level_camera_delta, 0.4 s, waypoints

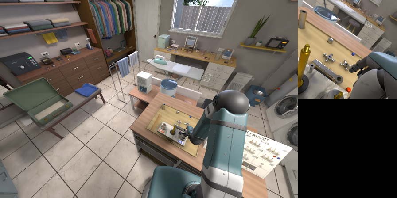R 310 817 386, -16 98 12, 54 -2 84, 72, tips 15 -12 123, 15 106 124, 6 44 76. Base. Camera 941, 0 71 70, 100 0 0

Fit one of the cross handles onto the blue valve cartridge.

R501494502500500500488t500511502i500483502m500500498 B500500500
